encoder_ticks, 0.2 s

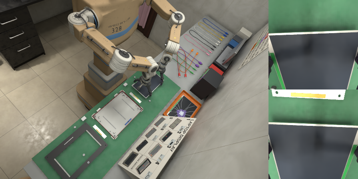R joints 91 4 -113 74 -60 8 -18, 427 -74 31, 1 14 -99, -100 1 -1, 126, tips 0 -78 144, 0 78 144. L joints 86 3 -105 69 -67 4 -24, 426 66 31, 0 -14 -99, 100 0 0, 126, tips 0 79 143, 0 -77 145. Torso joints 555. Base. Camera 600 -690 1012, -18 49 -85, 74 64 21
3079,2096,761,2888,1369,2142,1846,126,0,-78,144,0,78,144,3029,2085,857,2831,1284,2098,1780,126,0,79,143,0,-77,145,555,0,0,2048

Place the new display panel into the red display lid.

3103,2104,777,2911,1349,2152,1859,125,0,-71,147,0,65,148,3052,2094,873,2856,1262,2107,1794,124,0,69,147,0,-61,150,555,0,0,2048
